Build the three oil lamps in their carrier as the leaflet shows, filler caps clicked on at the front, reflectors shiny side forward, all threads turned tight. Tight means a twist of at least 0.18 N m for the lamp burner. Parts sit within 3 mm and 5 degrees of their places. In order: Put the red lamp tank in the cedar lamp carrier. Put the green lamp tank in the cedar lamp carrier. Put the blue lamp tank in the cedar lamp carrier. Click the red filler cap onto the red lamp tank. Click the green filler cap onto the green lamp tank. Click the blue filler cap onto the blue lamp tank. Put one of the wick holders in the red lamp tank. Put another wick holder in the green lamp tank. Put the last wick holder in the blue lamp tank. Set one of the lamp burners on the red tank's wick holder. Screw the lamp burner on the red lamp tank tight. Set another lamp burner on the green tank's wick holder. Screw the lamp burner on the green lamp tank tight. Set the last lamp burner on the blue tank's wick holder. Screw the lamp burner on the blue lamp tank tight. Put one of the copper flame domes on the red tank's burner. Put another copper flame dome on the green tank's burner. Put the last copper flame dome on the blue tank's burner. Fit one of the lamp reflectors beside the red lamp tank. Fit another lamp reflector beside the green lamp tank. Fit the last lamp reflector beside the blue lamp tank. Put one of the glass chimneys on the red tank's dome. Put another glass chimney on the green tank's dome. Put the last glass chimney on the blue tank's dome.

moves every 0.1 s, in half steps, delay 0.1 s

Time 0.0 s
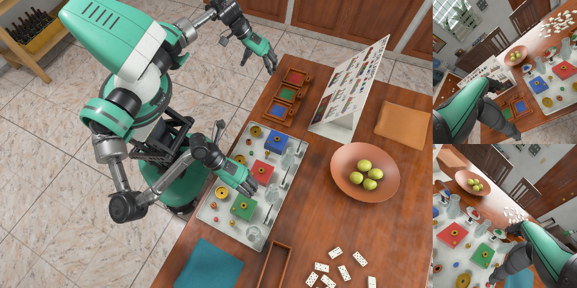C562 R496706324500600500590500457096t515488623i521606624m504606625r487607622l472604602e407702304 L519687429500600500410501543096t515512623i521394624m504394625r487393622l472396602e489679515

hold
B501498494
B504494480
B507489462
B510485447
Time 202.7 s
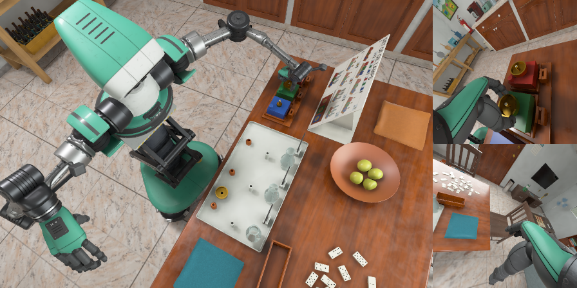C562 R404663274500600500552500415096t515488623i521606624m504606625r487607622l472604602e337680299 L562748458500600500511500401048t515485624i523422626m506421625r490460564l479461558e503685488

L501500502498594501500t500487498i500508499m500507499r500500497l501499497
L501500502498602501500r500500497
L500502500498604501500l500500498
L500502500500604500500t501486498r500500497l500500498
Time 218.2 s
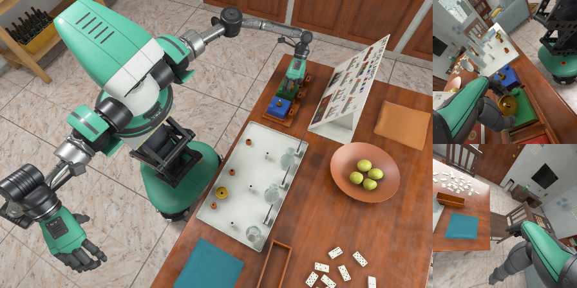C562 R404663274500600500552500415096t515488623i521606624m504606625r487607622l472604602e337679299 L562749458500600500541500591047t516486624i524423625m506424625r490457556l478459551e496688496

L500500500500498500500t500493500i499503500m500502500
L500498500500494500500t500501500i500499500m500499500
L500494500500480500500
L500490500500462500500t500501500i500498500m500498500
L500490500500432500500t500501500i500498500m500498500
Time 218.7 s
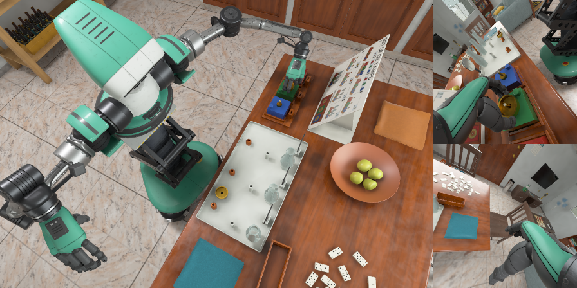C562 R404663274500600500552500415096t515488623i521606624m504606625r487607622l472604602e337679299 L562749458500600500536500593051t515488624i524422625m506423625r490457556l478459551e495688498

L498494501502406499500t501503500i500496500m500496500
L498496501502392499500t500503500i500495500m500495500r500501502l500501501e417506566
L498496501499390498500t500502500r500502506l500502505
L500498500499396498500t499500500r500501505l500501504e436504540
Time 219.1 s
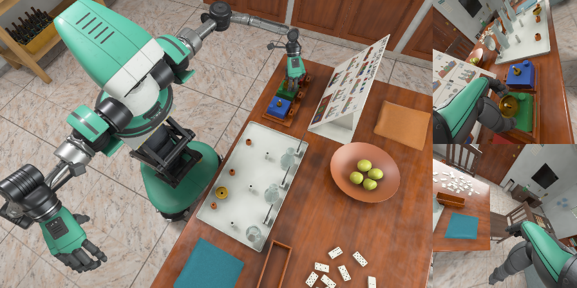C562 R404663274500600500552500415096t515488623i521606624m504606625r487607622l472604602e337680299 L562748458499600501478499598057t516491624i524418625m506419625r490457556l478459551e483688509

L500498500499404498500r500501503l500500505
L502496499501410497500r500502504l501501504
L498500501501414497500m501499500l501501504
L500500500502414499500r500501503
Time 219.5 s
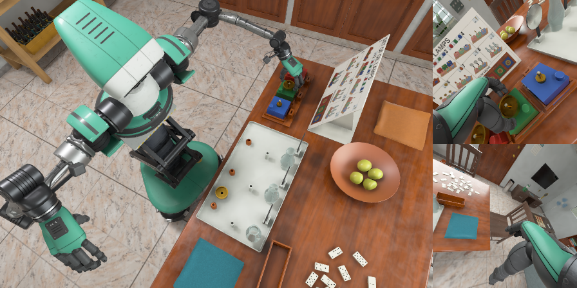C562 R404663274500600500552500415096t515488623i521606624m504606625r487607622l472604602e337679299 L562747458499600500416499555059t515491624i524416625m506417625r490460563l478461558e472686516

L502500499502408499500e511502495
L502498499502402499500r500499501
L503498501501396497500r500499501
L501500502502392499500r500499501
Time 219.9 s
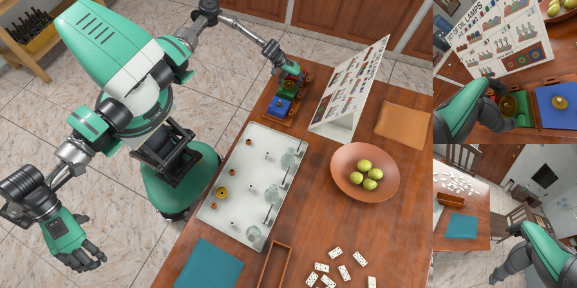C562 R404663274500600500552500415096t515488623i521606624m504606625r487607622l472604602e337680299 L562747458500600499400499492059t515491624i524416625m507416625r490460565l479461559e477686514

L501500502503388501500
L500500500503388501500
L500502500503388501500
L498502501504388502500
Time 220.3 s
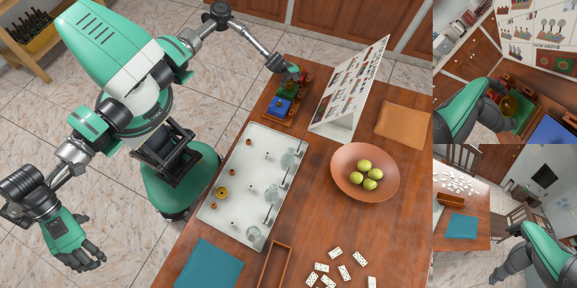C562 R404663274500600500552500415096t515488623i521606624m504606625r487607622l472604602e337680299 L562747458501600498427499431059t515491624i524416625m507416625r490460566l479461559e488687506

L498502501504386502500e571506420
L497502499504388502500
L497502499503408501500
L497508499501434502500
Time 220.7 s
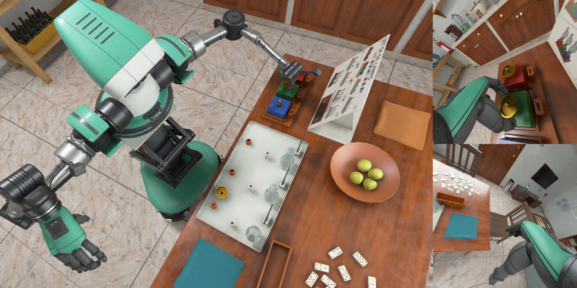C562 R404663274500600500552500415096t515488623i521606624m504606625r487607622l472604602e337680299 L562748458501600500507500400059t515491624i524416625m507416625r490460566l479461559e502689488

L498504501501464502500
L498502501501486502500
hold
hold
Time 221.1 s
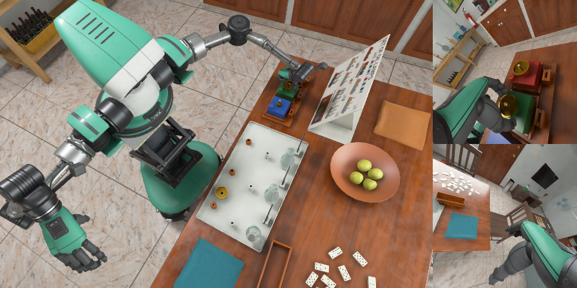C562 R404663274500600500552500415096t515488623i521606624m504606625r487607622l472604602e337680299 L561749458500600500529500404059t515491624i524416625m507416625r490460566l479461559e504690485

Lt500496500i500504500m500504500
Lt500495500i500505500m500505500
L500500500500502500500t500495500i500505500
Lt500496500i500505500m500505500
L500498500500504500500t500496500i500505500m500505500
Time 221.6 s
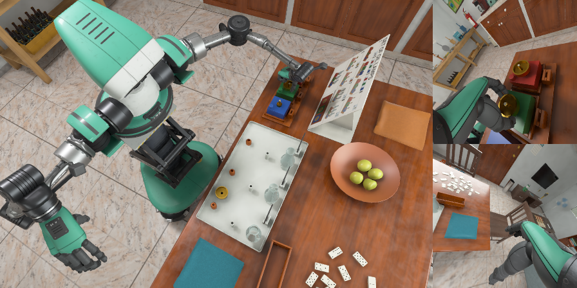C562 R404663274500600500552500415096t515488623i521606624m504606625r487607622l472604602e337680299 L562749458500600500529500404051t515487624i524421625m507420625r490460566l479461559e504690485

L500498500500508500500t500501500i499500500m499500500
L500500500500526500500t500493499i499503499m500502499r500500499
L500500500498548501500t501485498i499506499m500505498r500500497l500500498
L500500500498576501500t501480497i499510499m500509498l501500497
